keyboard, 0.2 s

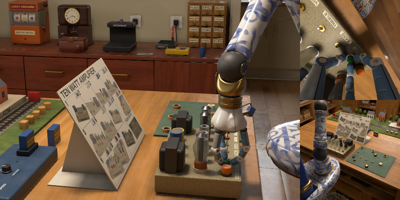R 204 516 1139, 0 100 0, 20 0 -98, 20, tips 0 -19 145, 15 10 145, -14 9 145. Base. Camera 594, 0 30 96, 100 0 0

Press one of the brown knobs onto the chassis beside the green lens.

> d4 r18 w19 z9 thumb 0 -5 1 index 5 3 1 middle -7 3 1
